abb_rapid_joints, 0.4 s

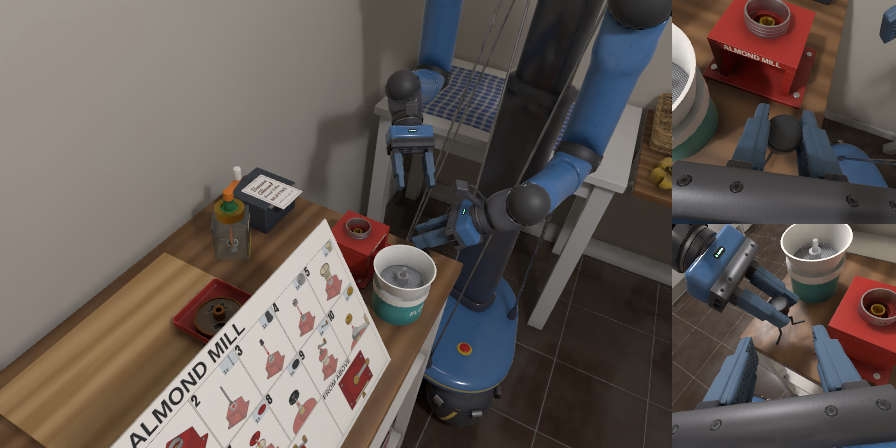R joints -26 -20 133 29 -66 148, 373 34 995, 43 70 -57, 85 -53 0, 55. L joints 11 -15 120 47 -85 114, 423 115 930, 39 -67 -63, -86 -51 0, 30. Torso joints 720. Base. Camera 1092 564 1628, -52 -55 -66, -76 65 6
T_ROB_R: MoveAbsJ [-25.7,-19.8,133.4,28.8,-66.3,147.6], vmax, fine, tool0;
T_ROB_R: g_MoveTo 55.0;
T_ROB_L: MoveAbsJ [10.8,-14.8,120.0,47.1,-84.9,114.3], vmax, fine, tool0;
T_ROB_L: g_MoveTo 29.6;
Set_torso [719.9];
Set_base [0.0,0.0,0.0];

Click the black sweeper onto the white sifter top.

T_ROB_R: MoveAbsJ [-25.7,-19.8,133.5,28.8,-66.2,147.6], vmax, fine, tool0;
T_ROB_L: MoveAbsJ [9.4,-9.8,131.7,42.6,-90.4,132.2], vmax, fine, tool0;
T_ROB_L: g_MoveTo 0.9;
